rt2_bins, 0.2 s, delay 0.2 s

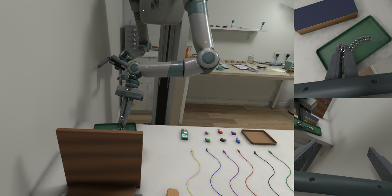R 422 -17 182, 83 52 -17, 54 -72 43, 128. L 551 332 48, 49 30 -82, 52 -85 0, 6. Camera 913 901 490, -60 -68 -42, -76 64 5

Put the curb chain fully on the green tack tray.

0 128 128 128 128 128 128 0 128 128 128 128 128 128 255
